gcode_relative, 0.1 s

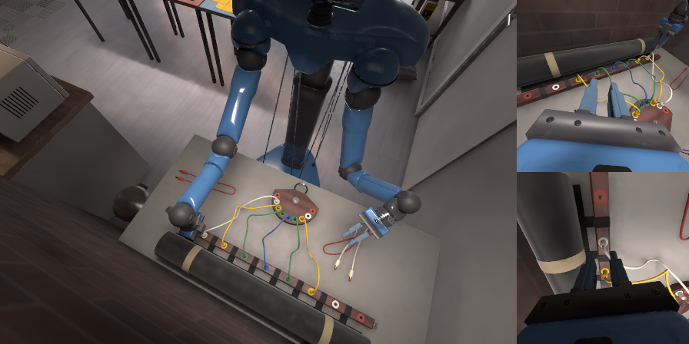R 710 -152 133, 1 0 -100, -99 -11 -1, 27. L 514 369 241, 74 -51 -43, -57 -82 -1, 22. Base. Camera 774 158 1080, -38 -20 -90, -44 90 -1

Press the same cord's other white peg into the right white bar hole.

G4 P0
